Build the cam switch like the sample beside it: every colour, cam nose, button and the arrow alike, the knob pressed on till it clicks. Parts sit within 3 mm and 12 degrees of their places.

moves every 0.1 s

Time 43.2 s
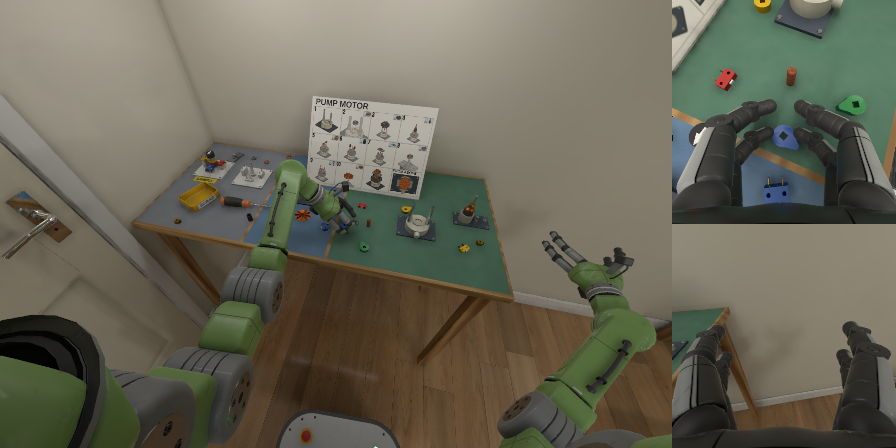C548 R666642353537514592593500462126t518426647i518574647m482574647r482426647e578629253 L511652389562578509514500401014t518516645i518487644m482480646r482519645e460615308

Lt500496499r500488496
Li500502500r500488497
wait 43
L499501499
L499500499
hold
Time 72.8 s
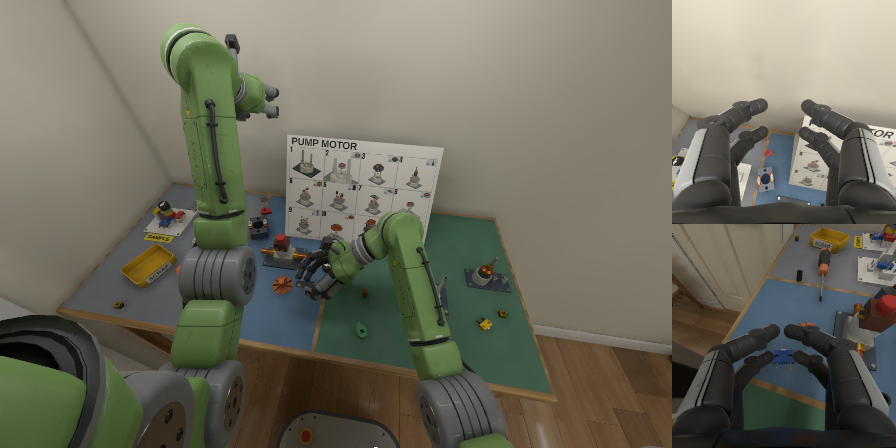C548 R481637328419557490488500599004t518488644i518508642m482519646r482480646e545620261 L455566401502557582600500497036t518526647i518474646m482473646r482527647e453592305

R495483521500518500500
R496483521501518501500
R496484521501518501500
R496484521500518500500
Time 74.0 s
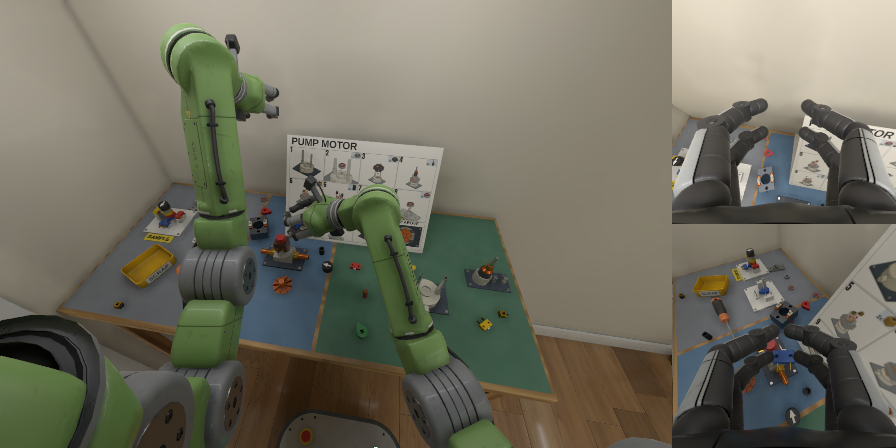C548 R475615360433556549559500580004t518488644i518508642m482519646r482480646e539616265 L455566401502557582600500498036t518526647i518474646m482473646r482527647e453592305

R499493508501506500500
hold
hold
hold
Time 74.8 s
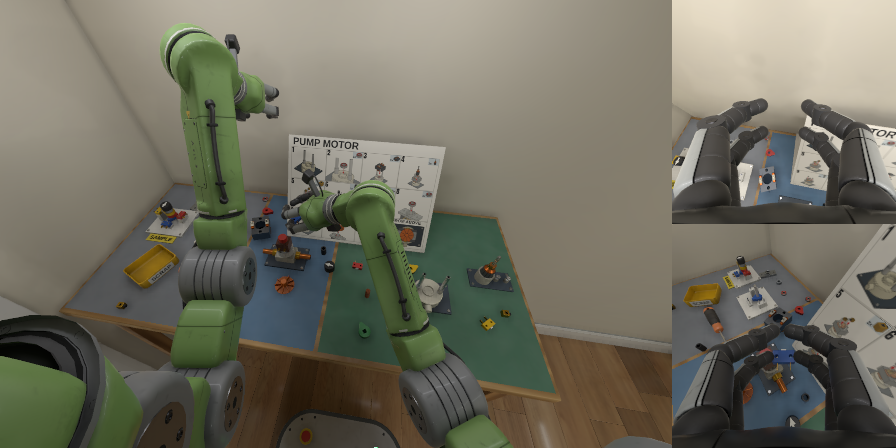C548 R474613362436556553563500577004t518488644i518508642m482519646r482480646e537615265 L455566401501558582600501498036t518526647i518474646m482473646r482527647e452592304

B491531499
B489539500
B487546500
B486552499
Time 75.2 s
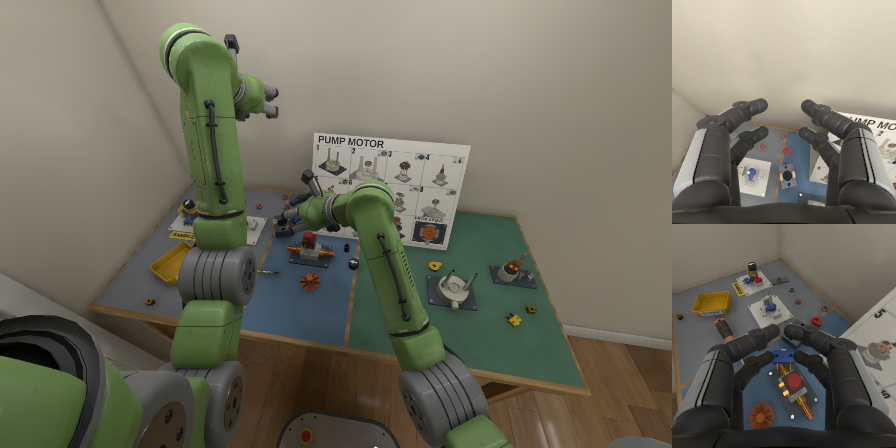C548 R474613362436556553563500577004t518488644i518508642m482519646r482480646e540615266 L455566401502557582600501498036t518526647i518474646m482473646r482527647e455593305

B484556499
B483559499
B483561499
B483562499
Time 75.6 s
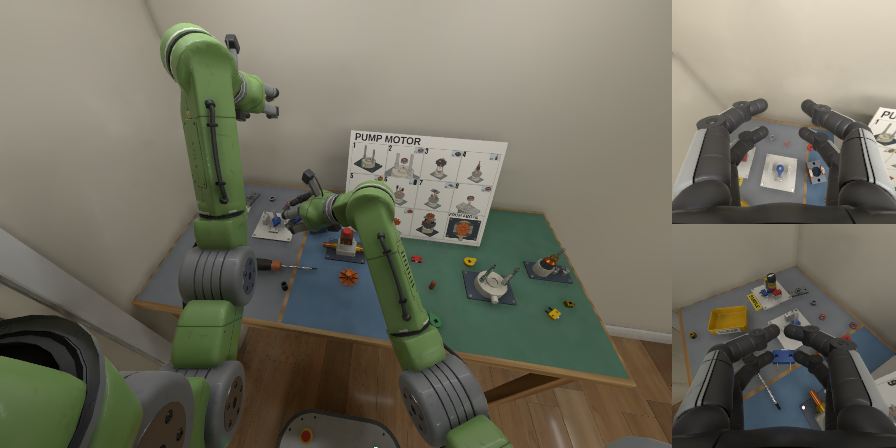C548 R475613362436556553563500577004t518488644i518508642m482519646r482480646e541615266 L455566401502557582600500498036t518526647i518474646m482473646r482527647e456592305

B483560500
B483558500
B485555499
B486550499
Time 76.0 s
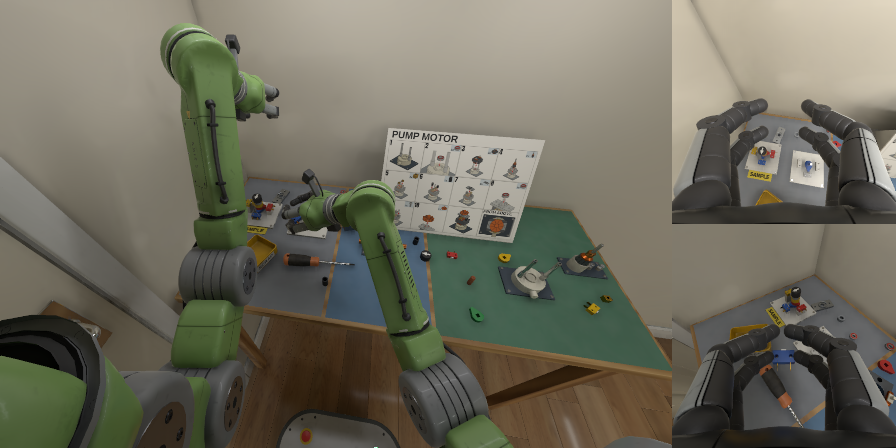C548 R475613362436556553563499577004t518488644i518508642m482519646r482480646e541615266 L455566401502557582600500497036t518526647i518474646m482473646r482527647e457593305

B488544499
B490537500
B492529500
B494520500
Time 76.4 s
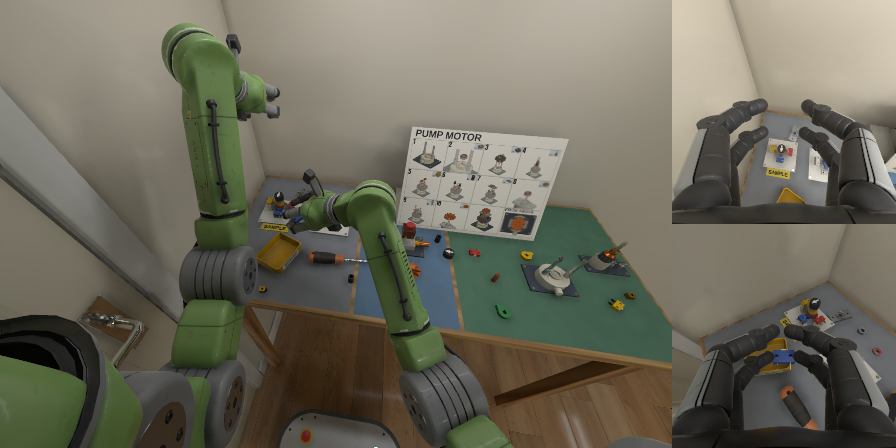C548 R476614362436556553564499577004t518488644i518508642m482519646r482480646e541615266 L456566401502558582600500497036t518526647i518474646m482473646r482527647e456592305

B497511500
hold
hold
hold
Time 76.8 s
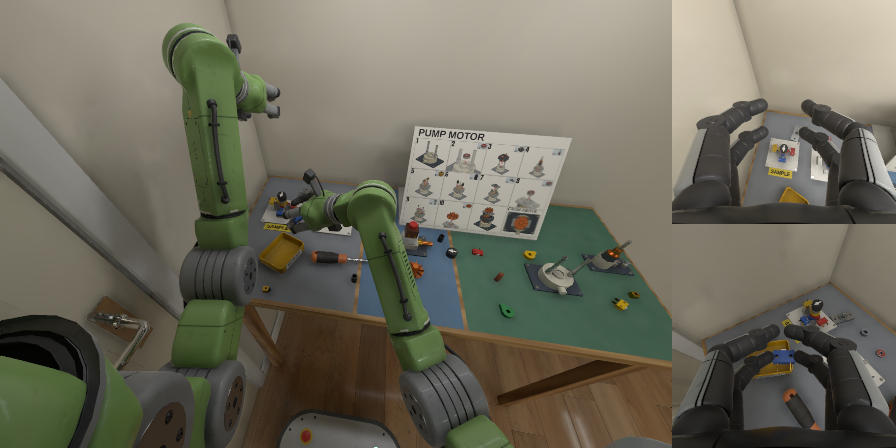C548 R475613362436556553564500577004t518488644i518508642m482519646r482480646e538615265 L456566401502558582600501497036t518526647i518474646m482473646r482527647e453592305

hold
hold
hold
hold
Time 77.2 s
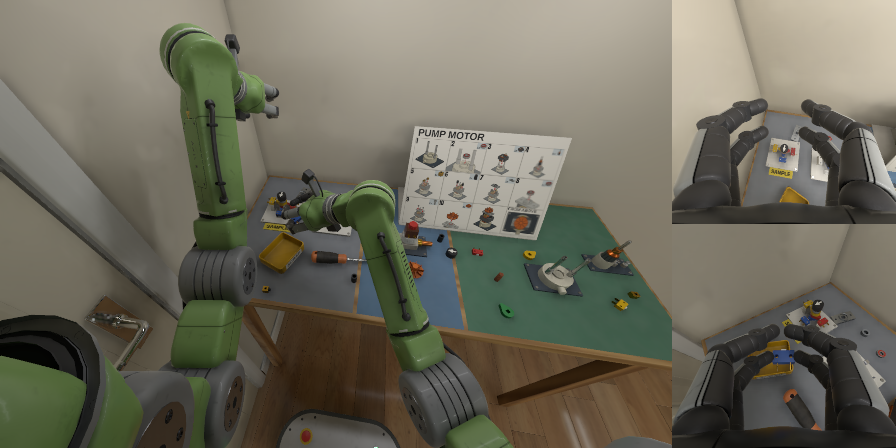C548 R475613362436556553563500577004t518488644i518508642m482519646r482480646e538615265 L455566401502557582600500498036t518526647i518474646m482473646r482527647e453592305

hold
hold
R504501502500504500500
R506503505500508500500
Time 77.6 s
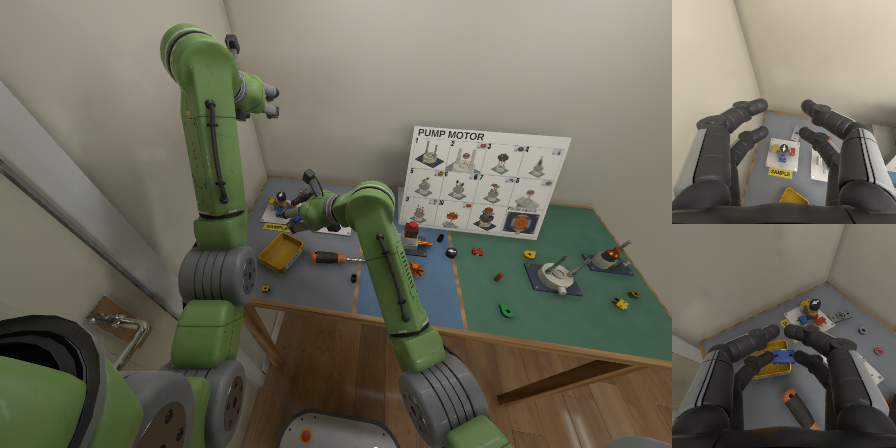C548 R476614363438556555567500575004t518488644i518508642m482519646r482480646e538616265 L455566401502558582600500498036t518526647i518474646m482473646r482527647e453592304

R508506509500511500500
R511507512500514500500
R513508514501516500500
R514509515501518500500
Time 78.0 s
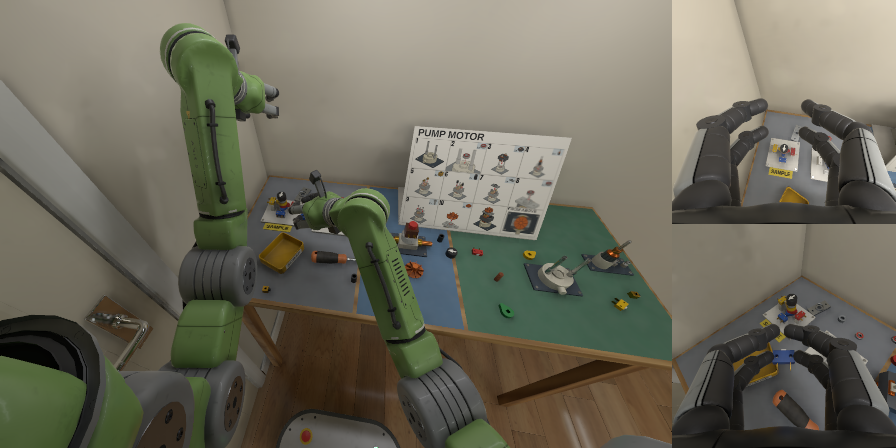C548 R481618369451556567581500559004t518488644i518508642m482519646r482480646e537617264 L455566401502557582600500498036t518526647i518474646m482473646r482527647e453592305

R514510516500519500500
R514509516500520500500
R513508516501520500500
R513508516501519500500
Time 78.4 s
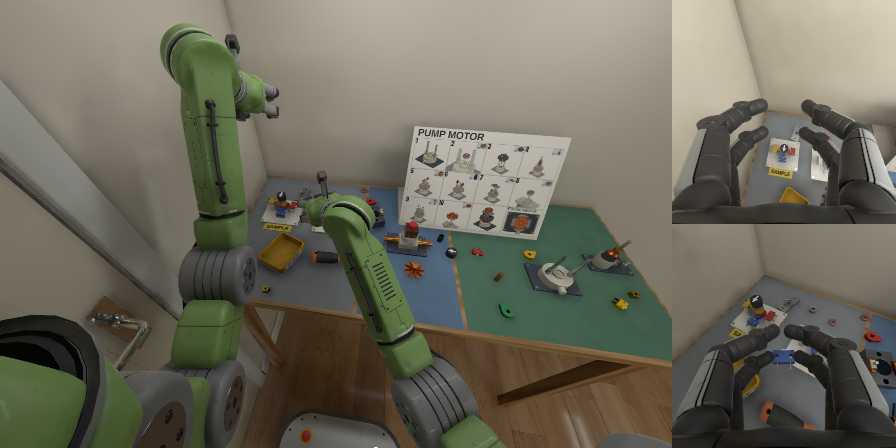C548 R487622377473556578594500533004t518488644i518508642m482519646r482480646e535618264 L455566401502557582600500498036t518526647i518474646m482473646r482527647e453592305

R513508515500519500500
R514508515500520500500
R513507516501519500500
R513509515500519500500
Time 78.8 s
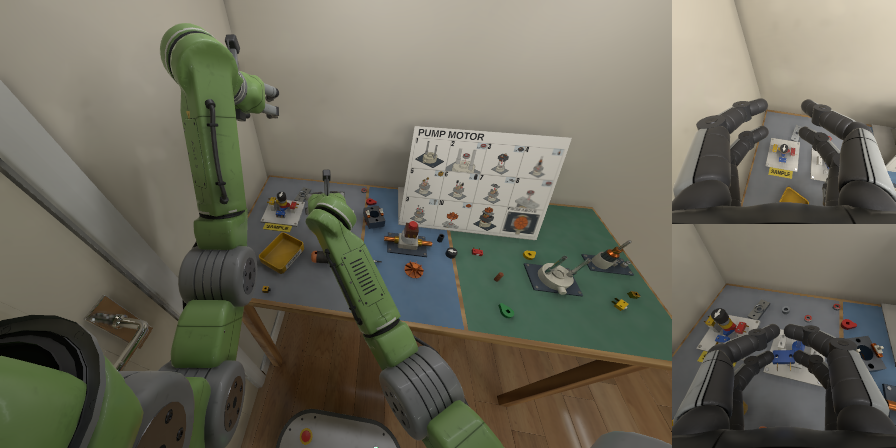C548 R494626385496556583600500505004t518488644i518508642m482519646r482480646e531617268 L455566401502557582600500498036t518526647i518474646m482473646r482527647e453592305

R512514514500519500500
R510520512500517500500
R507526506500511499500
R503530501500505500500
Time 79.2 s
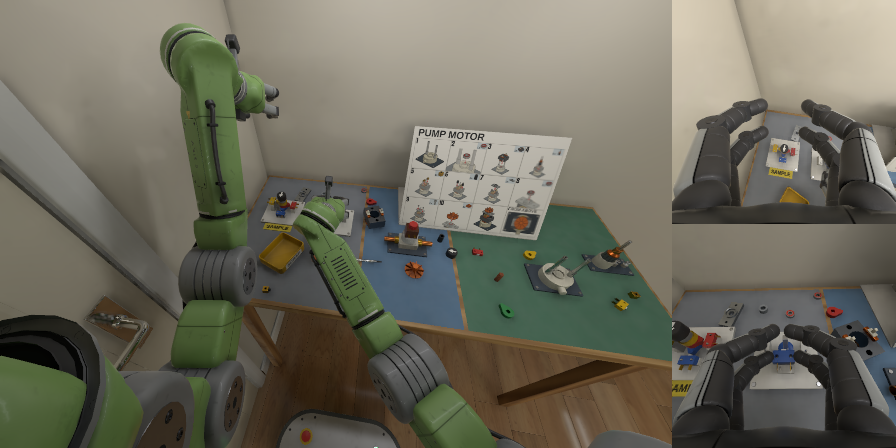C548 R498636389513556582599500484004t518488644i518508642m482519646r482480646e527617273 L455566401502558582600500498036t518526647i518474646m482473646r482527647e453592304

R501525498501502500500
R501517498
R501508499
R501503499
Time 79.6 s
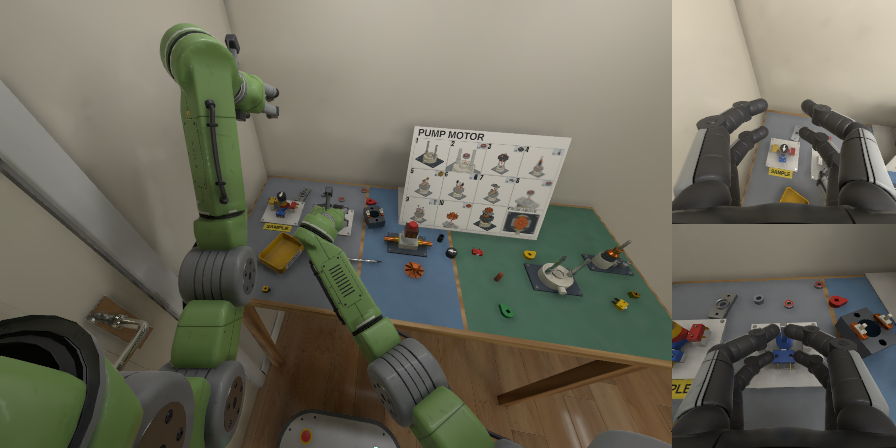C548 R498642389514556582599500483004t518488644i518508642m482519646r482480646e527620272 L455566401502557582600500497036t518526647i518474646m482473646r482527647e453592304

hold
hold
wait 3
R500498498
hold
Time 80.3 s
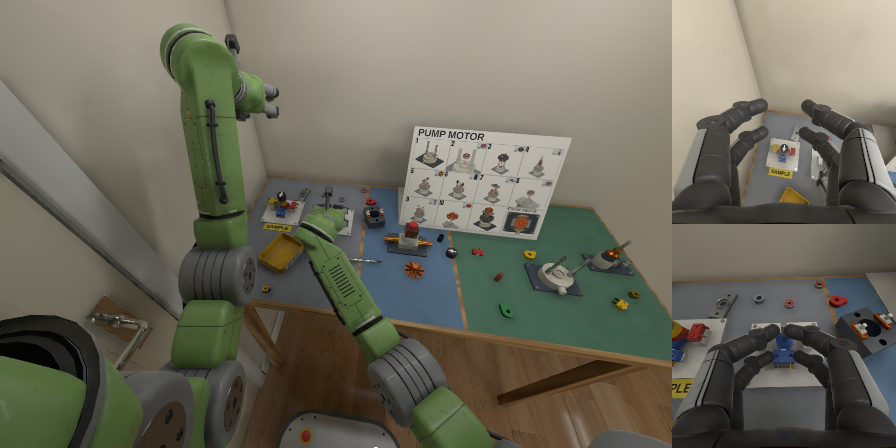C548 R498642389514556582599500483004t518488644i518508642m482519646r482480646e527620272 L455566401502557582600500498036t518526647i518474646m482473646r482527647e453592304

R501499499
hold
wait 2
R501501499499499501500
R502504499
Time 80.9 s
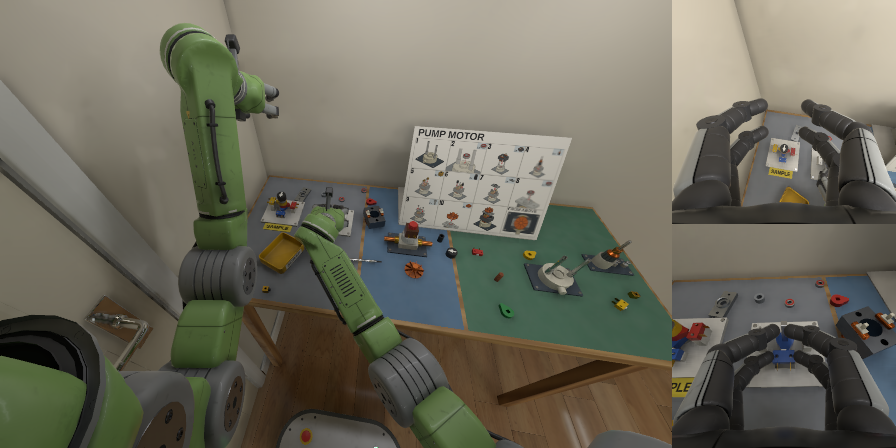C548 R498643389513556581599500484004t518488644i518508642m482519646r482480646e528620272 L455566401502557582600500497036t518526647i518474646m482473646r482527647e453592304

R502505499499499500500
R502506499499499500500
R501505499
R501504499
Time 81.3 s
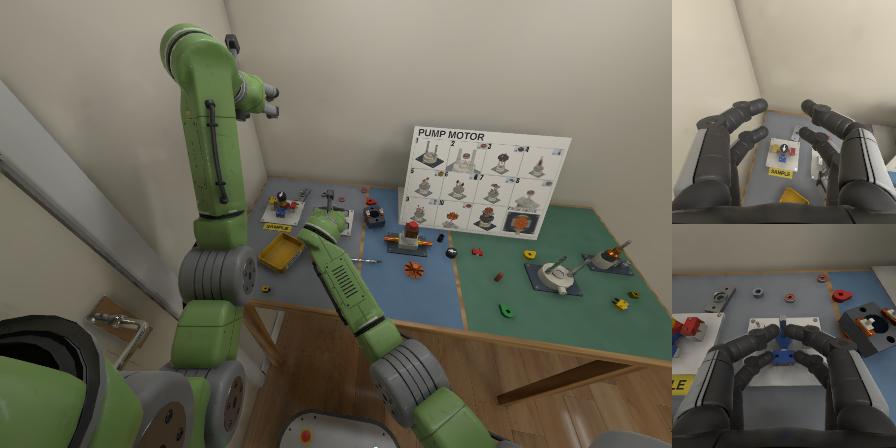C548 R498646389512557581599500485004t518488644i518508642m482519646r482480646e528620272 L455566401502557582600500498036t518526647i518474646m482473646r482527647e453592304

hold
hold
hold
R501502499
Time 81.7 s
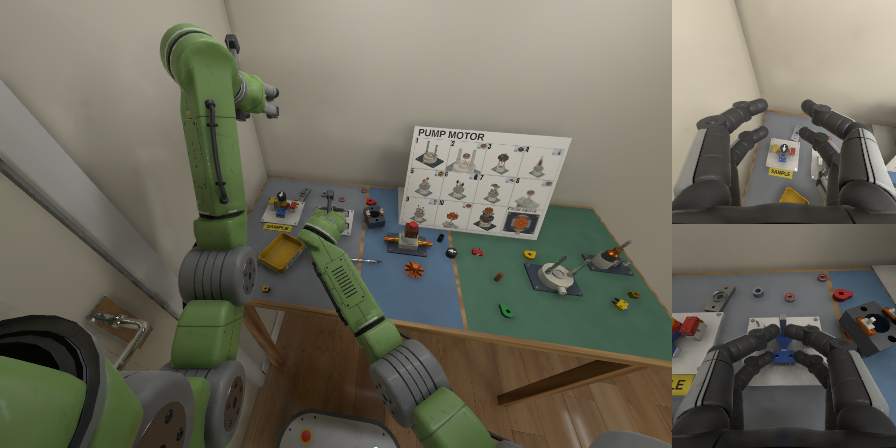C548 R498646389512557581599500485004t518488644i518508642m482519646r482480646e528620272 L455566401502557582600500498036t518526647i518474646m482473646r482527647e453592304

R501504499
R501504499
R501503499
hold
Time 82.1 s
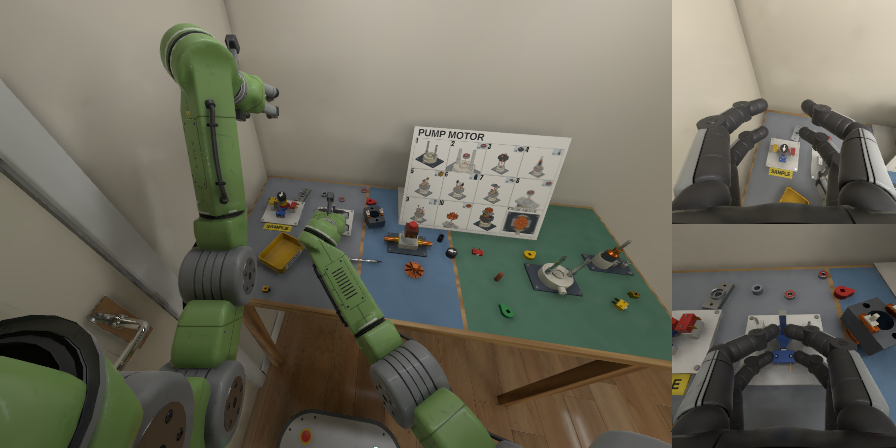C548 R498647389512557581599500485004t518488644i518508642m482519646r482480646e528621272 L455566401502557582600500498036t518526647i518474646m482473646r482527647e453593305

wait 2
Rt500496501i500504502m500493498r500508498
Rt500490503i500512504m500501500r500500499
Rt500486503i500517504m500507501r500495501
Ri500515503m500508501r500494501
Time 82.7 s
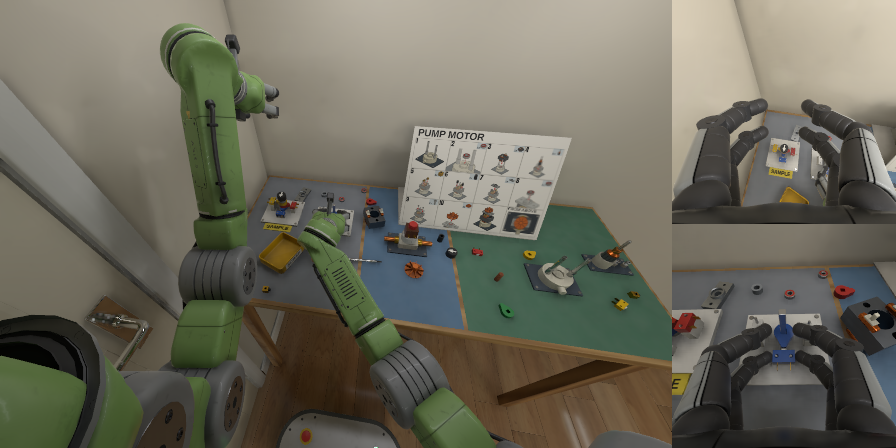C548 R498648389512557581599500485027t518477646i518520646m482522646r482477646e528621271 L455566401502557582600500498036t518526647i518474646m482473646r482527647e453592305

Ri500509501m500507501
Rm500503500
Rr500499500
hold
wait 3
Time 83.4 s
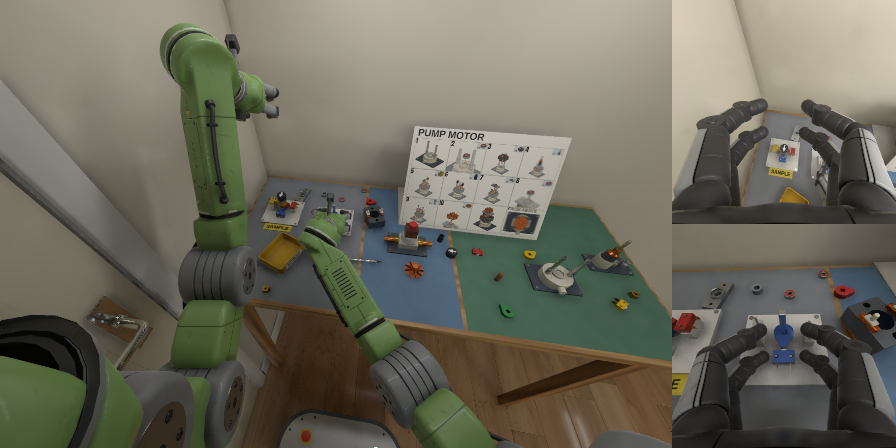C548 R498648389512557581599500485037t518474647i518526647m482527647r482473647e528621271 L455566401502557582600500498036t518526647i518474646m482473646r482527647e453592304

R500489499 L506502493500503500500
R500477499 L513505487500507500500
R501466499 L518509482500510500500
R504459498500501500500 L522511478500512500500
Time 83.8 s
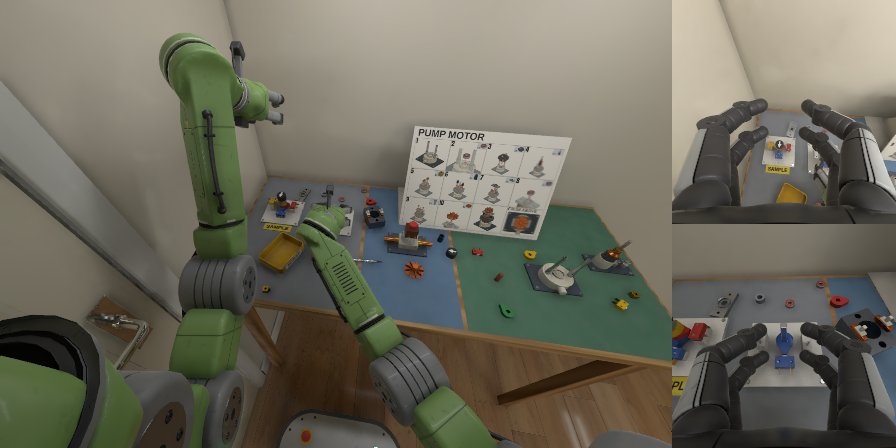C548 R498639389512557581599500485037t518474647i518526647m482527647r482473647e528619272 L460569396509557581599500489036t518526647i518474646m482473646r482527647e453596301

R516458493500504500500 L526514475500514500500
R530461487500506500500 L529515473500516500500
R540468484500507500500 L531516471499517500500
R545472482500508500500 L531516471499517500500
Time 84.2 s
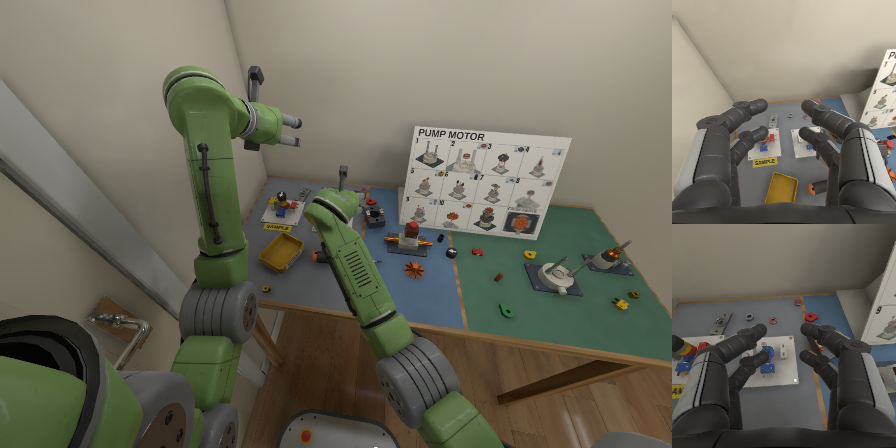C548 R509623385518557580597500478037t518474647i518526647m482527647r482473647e531615270 L472575385527557578594501467036t518526647i518474646m482473646r482527647e454603292

R547475482500508500500 L530516472499517500500
R547476481500507500500 L530516472500518500500
R547476481500507500500 L530516472500518499500
R547477481499507499500 L530516472499517499500
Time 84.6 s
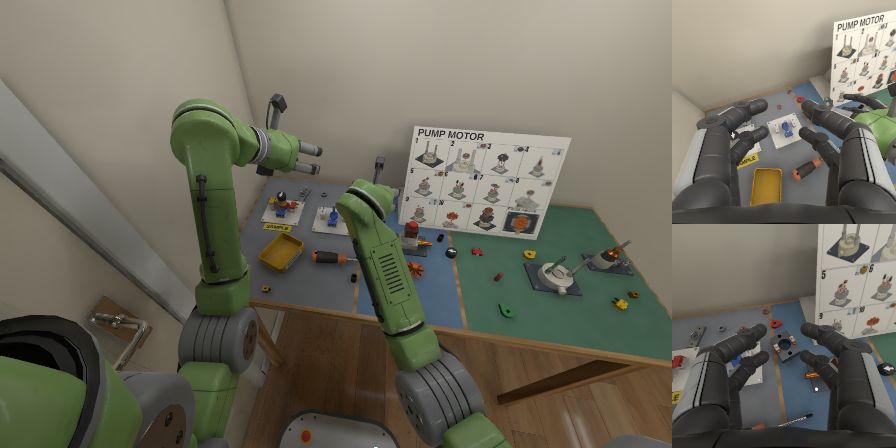C548 R529612377526557578595501468037t518474647i518526647m482527647r482473647e537615265 L485582373546557568583501444036t518526647i518474646m482473646r482527647e454609284

R548477481499506499500 L528515474499516500500
R548477480500506500500 L525514477499515500500
R547477480500506500500 L521511481499512500500
R547478479500505500500 L516508485500509500500
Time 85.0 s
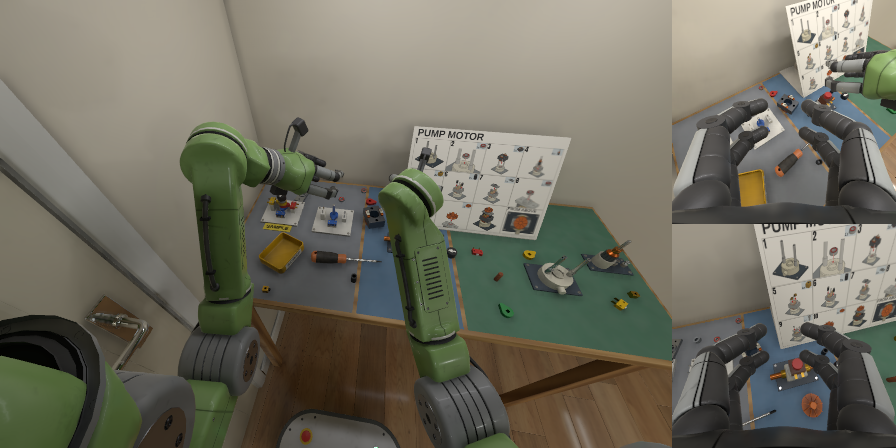C548 R550602368532557575592501460037t518474647i518526647m482527647r482473647e543613261 L496588363559557557569500428036t518526647i518474646m482473646r482527647e454612279

R547478479500504500500 L509504492500505500500
R546479478500504500500 L503501497
R546479477499504499500 L500500499
R546480477499503499500e506494498 Le501509512
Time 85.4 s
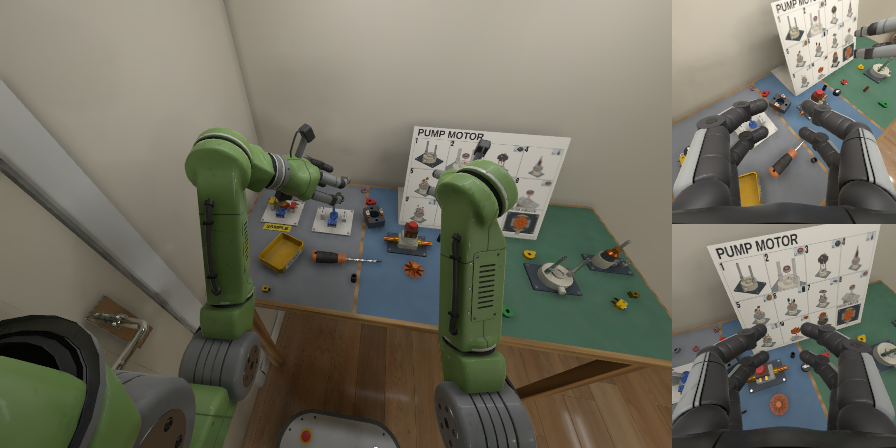C548 R570593359536557573589501455037t518474647i518526647m482527647r482473647e549611258 L498590361561557554566500425036t518526647i518474646m482473646r482527647e454613278

R546481476500503500500
R547483476
R547482474500502500500
R546483473500503499500
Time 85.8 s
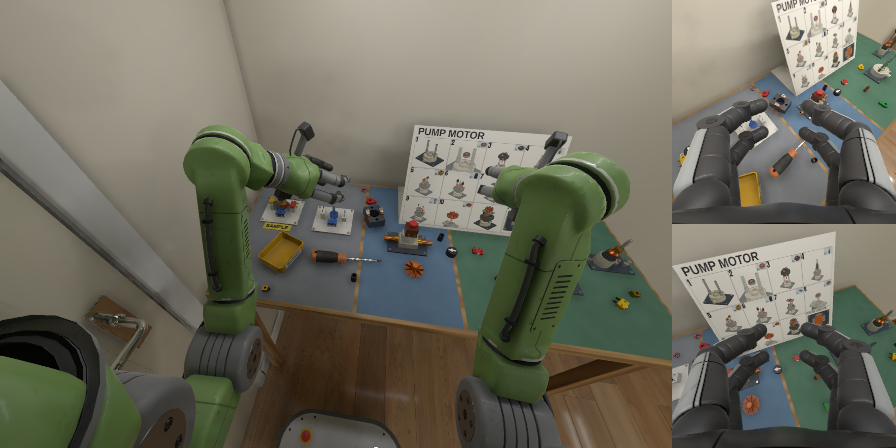C548 R591584348538558572588501453037t518474647i518526647m482527647r482473647e555609257 L498589361561557554566500425036t518526647i518474646m482473646r482527647e455614281

R543485475500503499500
R538488478500503500500
R531490481
R523492485500502500500
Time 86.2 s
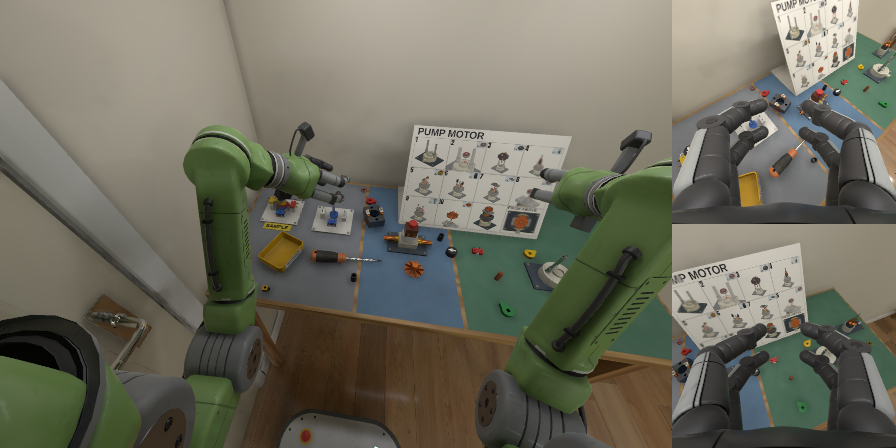C548 R607579338541557571587501450037t518474647i518526647m482527647r482473647e562608257 L498589361561557554566500425036t518526647i518474646m482473646r482527647e455614281

R513495491
hold
hold
hold
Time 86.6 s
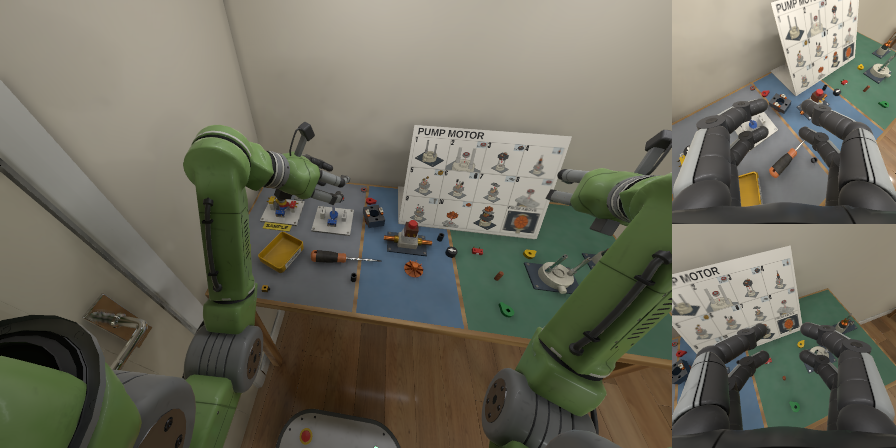C548 R611578336542557571586501449037t518474647i518526647m482527647r482473647e563607257 L498589361561557554566500425036t518526647i518474646m482473646r482527647e455614281

hold
hold
R498500500
hold
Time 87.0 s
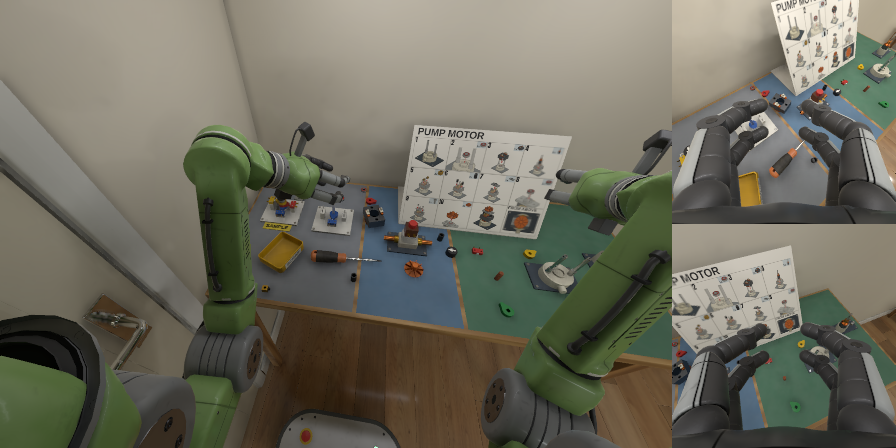C548 R610578336542557571586501449037t518474647i518526647m482527647r482473647e563607257 L498589361561558554566500425036t518526647i518474646m482473646r482527647e455614281

hold
hold
B503500500
B512500500
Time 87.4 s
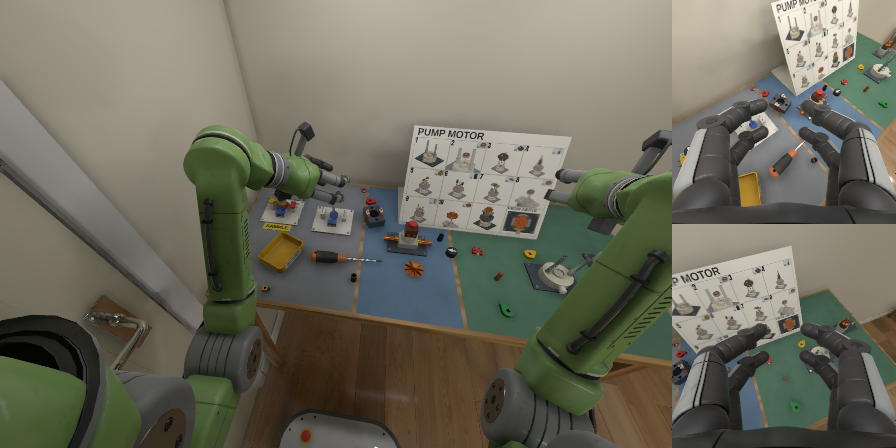C548 R610578337542557571586501449037t518474647i518526647m482527647r482473647e563608258 L498589361561557554566500425036t518526647i518474646m482473646r482527647e455614281

B524501501
B536502501
B545502501
B550501501
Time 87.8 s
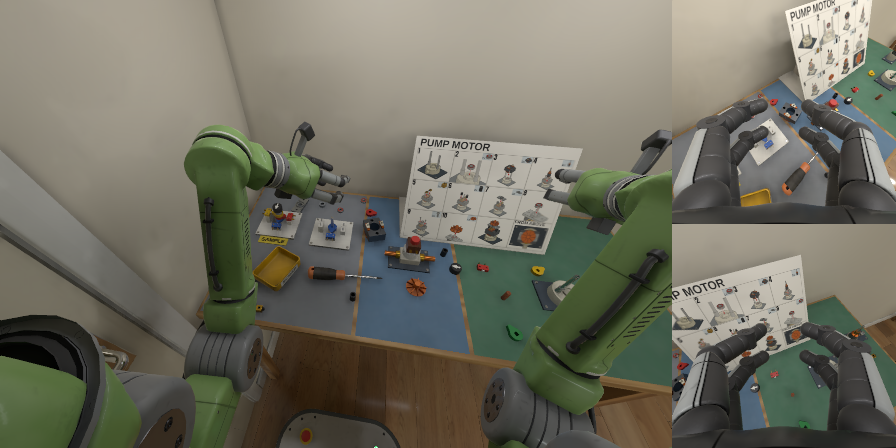C548 R610578337542557571586501449037t518474647i518526647m482527647r482473647e563608255 L498589361561557554566500425036t518526647i518474646m482473646r482527647e455614279

B550501501
B547502501
B540502501
B531501501
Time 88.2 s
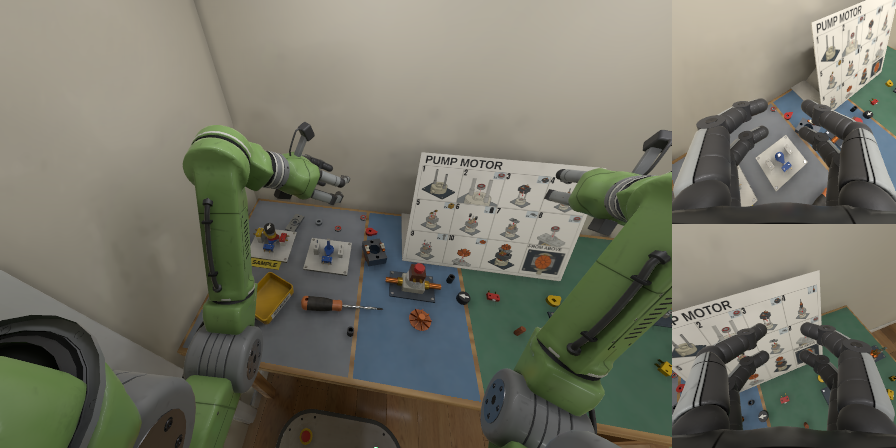C548 R610578336542558570586501449037t518474647i518526647m482527647r482473647e562607254 L498589360561558554566500425036t518526647i518474646m482473646r482527647e454614277

B519501501
B507500500
hold
hold
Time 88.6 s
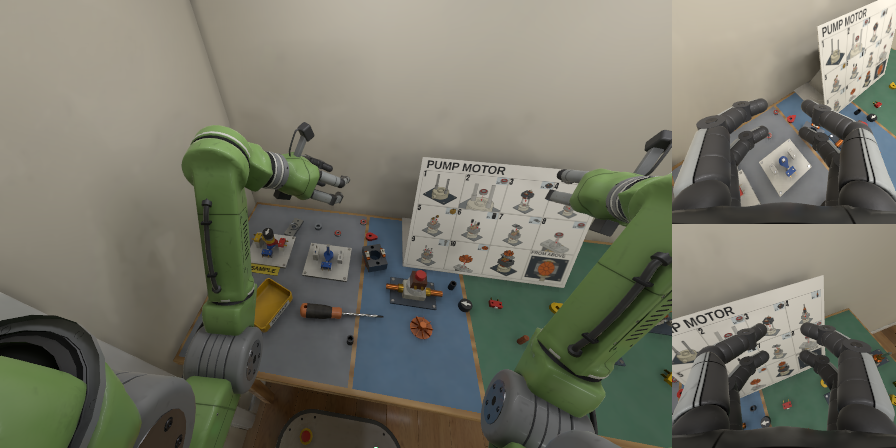C548 R610578336542557571586501449037t518474647i518526647m482527647r482473647e563607257 L498588360561557554566500425036t518526647i518474646m482473646r482527647e455614280

hold
R500501503499500500500
hold
hold
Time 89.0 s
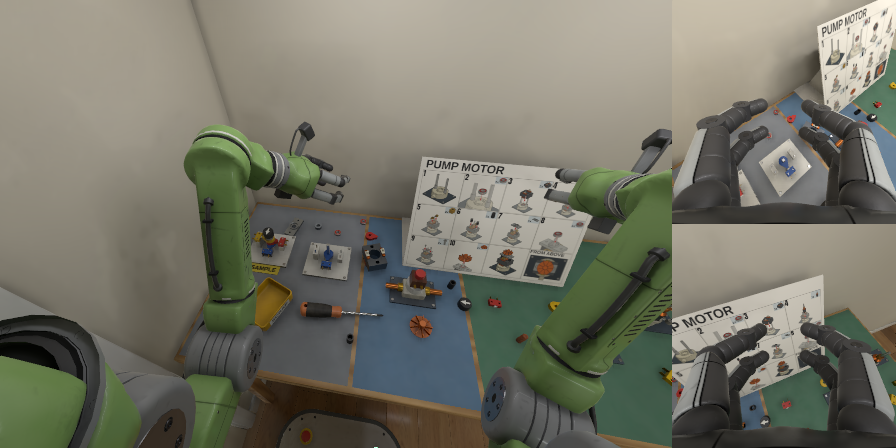C548 R610578337542558570586500449037t518474647i518526647m482527647r482473647e563607257 L498589361561558554566500425036t518526647i518474646m482473646r482527647e455614280

hold
hold
hold
L504507502500503500500
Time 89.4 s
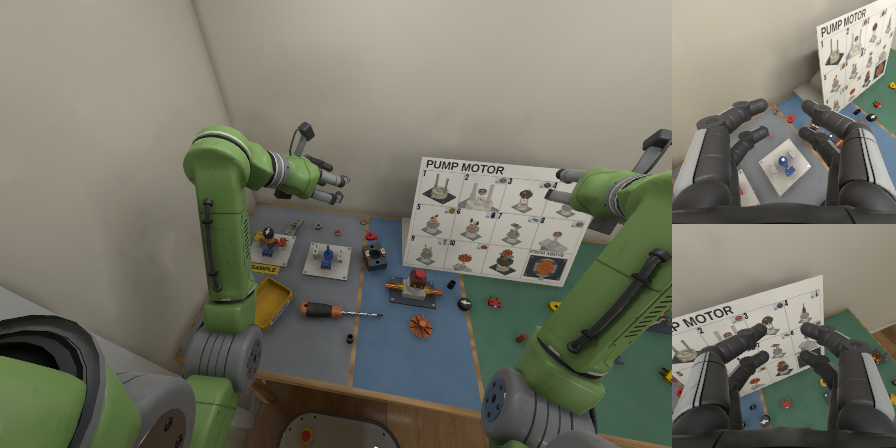C548 R610578336542558570586500449037t518474647i518526647m482527647r482473647e563607258 L498589361562557554566500425036t518526647i518474646m482473646r482527647e455614281

L508516506500507500500
L513523510500511500500
L516527512500513500500
L519533514500516500500
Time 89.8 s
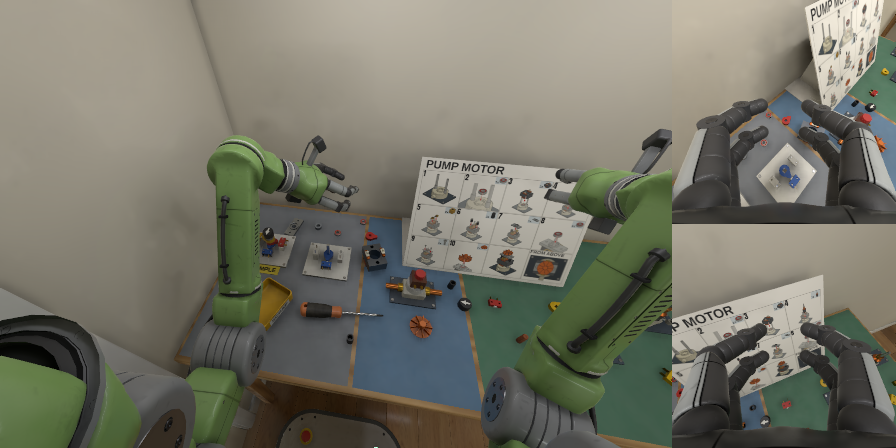C548 R610578336542558570586500449037t518474647i518526647m482527647r482473647e563607258 L505600365570558542552500414036t518526647i518474646m482473646r482527647e455617283

L521537515500518499500
L522538516500518499500
L523539516501517499500
L524540514501518500500
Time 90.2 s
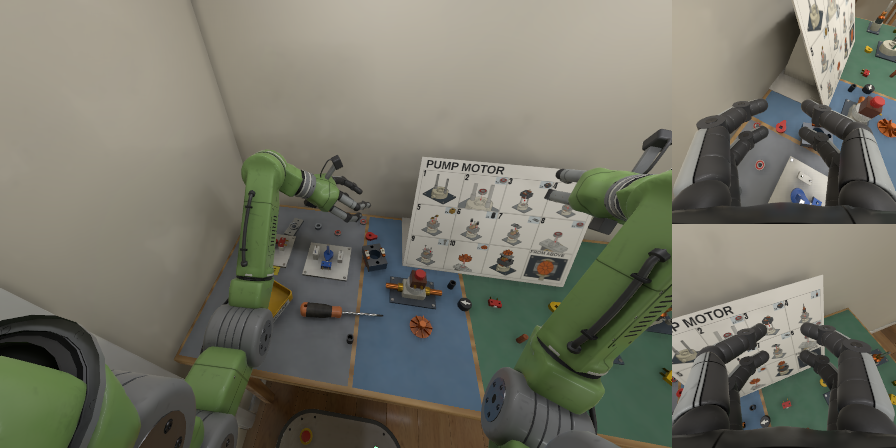C548 R610578336542558570586500449037t518474647i518526647m482527647r482473647e563607258 L516617372579557522527500404036t518526647i518474646m482473646r482527647e457619290

L523539512500518500500
L522538511500517500500
L521538509501516500500
L516533505501514500500
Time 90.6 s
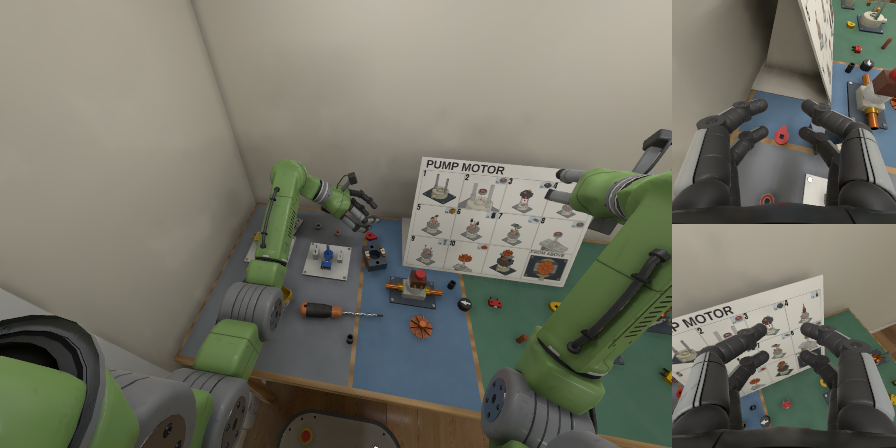C548 R610578336542558570586500449037t518474647i518526647m482527647r482473647e563607257 L525634376582557501501500400036t518526647i518474646m482473646r482527647e460618301

L510526503500511500500
L505519501500508500500
L501513499501506500500
L500506498
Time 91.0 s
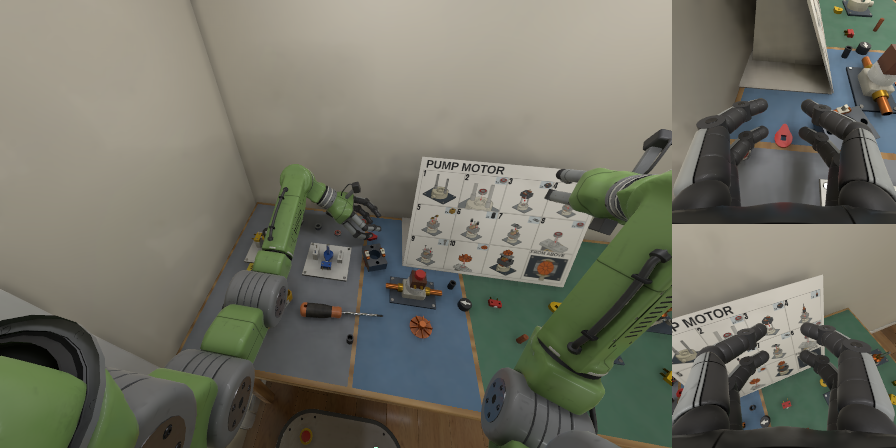C548 R610578336542558570586500449037t518474647i518526647m482527647r482473647e563607257 L527642376582557491489500401036t518526647i518474646m482473646r482527647e462616306

hold
L499499499500500500500
hold
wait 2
L500499499
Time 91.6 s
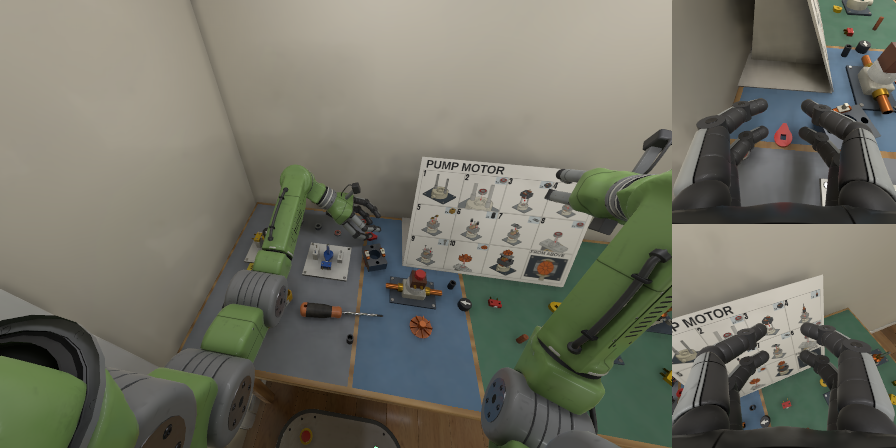C548 R610578336542558570586500449037t518474647i518526647m482527647r482473647e563607257 L527642376582557491489500401036t518526647i518474646m482473646r482527647e462616306

L500503499
L501509499
L501514500
L501516500
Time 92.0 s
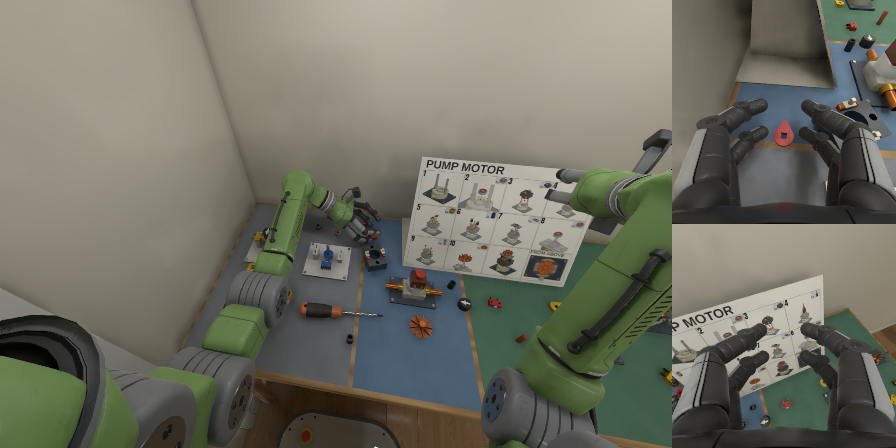C548 R610578336542558570586500449037t518474647i518526647m482527647r482473647e563607257 L528647376582557491489500401036t518526647i518474646m482473646r482527647e462617306

L501514499
L501510499500501500500
L500505499
hold
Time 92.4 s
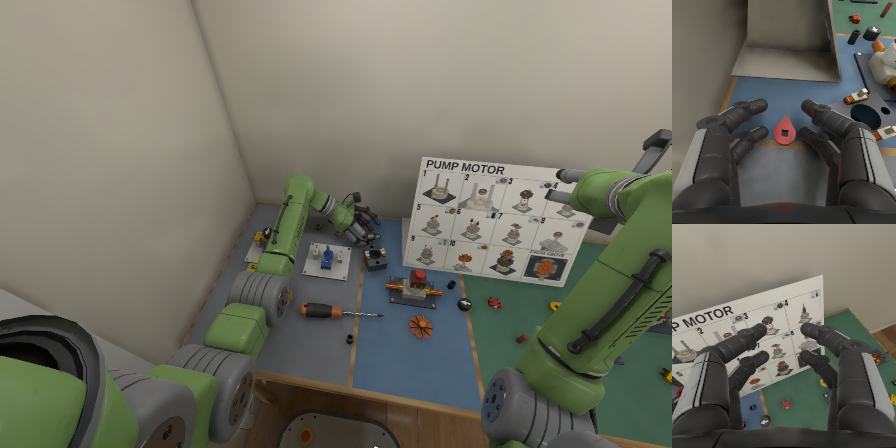C548 R610578336542558570586500449037t518474647i518526647m482527647r482473647e563607257 L528651376582557490488500401036t518526647i518474646m482473646r482527646e462618307

hold
Lt500495500i500505500m500505500r500495500
Lm500510500
Lt500495500m500505500
Lt500495500i500505500m500505500r500495500
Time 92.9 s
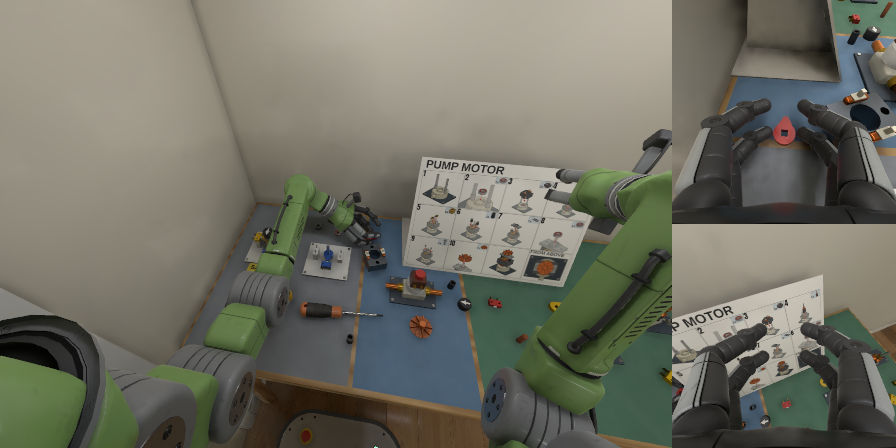C548 R610578336542558570586500449037t518474647i518526647m482527647r482473647e563607258 L528651377582557490488500401027t518521647i518478646m482480646r482524647e462618307

Lt500495500m500503500r500495500
Lt500497500i500504500r500495500
Lr500494500
Lt500498499i500504499m500505498r500494498
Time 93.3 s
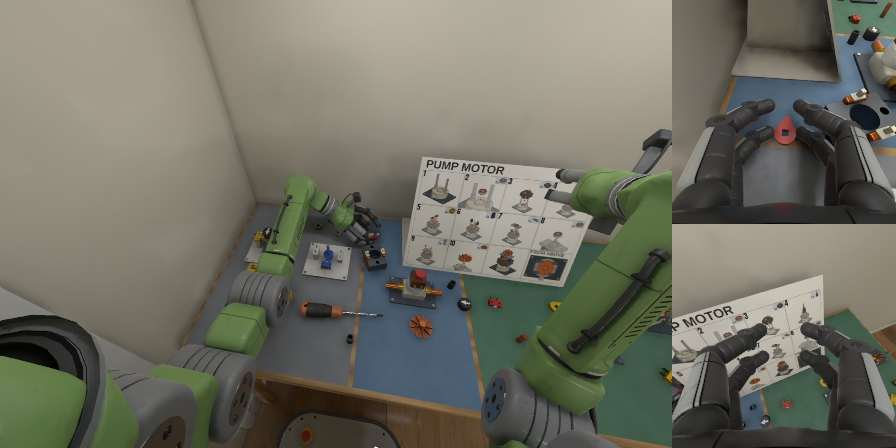C548 R610578336542558570586500449037t518474647i518526647m482527647r482473647e563607258 L528650377582557490488500401019t518517647i518482646m482481647r482523647e462618307

Lt500494498i500508497m500510497r500489496
Lt500491497i500511496m500514495r500485495
Lr500486495
Lt500505502i500494503m500501500r500495500
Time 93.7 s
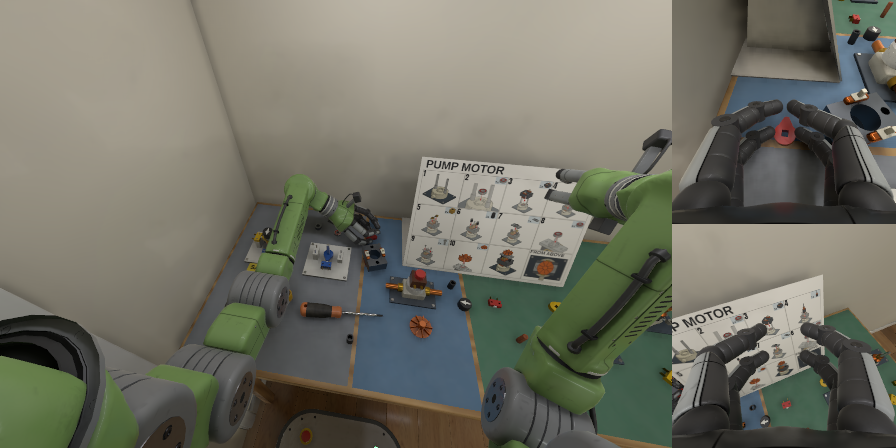C548 R610578336542558570586500449037t518474647i518526647m482527647r482473647e563607258 L528651377582557490488500401001t518509644i518492643m482482646r482521646e462618307

hold
L499497499r500494500
L499491499m500503500r500493500
L500485499m500505500r500493499
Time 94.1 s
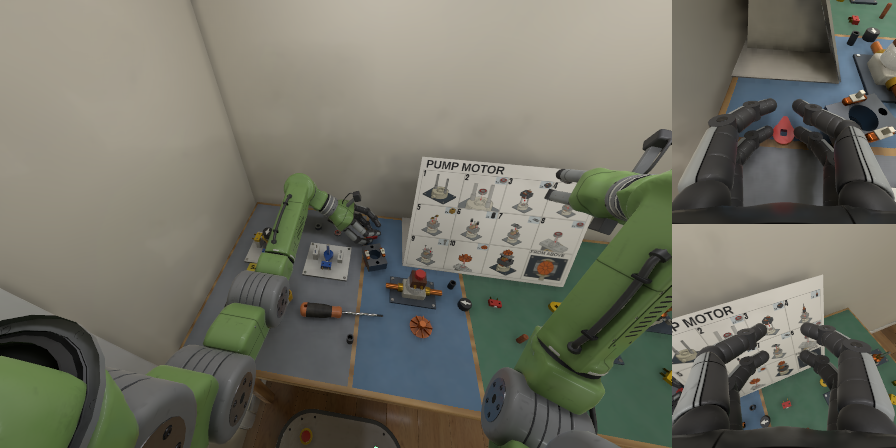C548 R610578336542558570586500449037t518474647i518526647m482527647r482473647e563607257 L528649376581557490488500401016t518516647i518484647m482479647r482520648e462617307

L500481499m500506499r500493499
L499484499r500493498
L499492499m500508498
Lm500508497r500492497e500502501
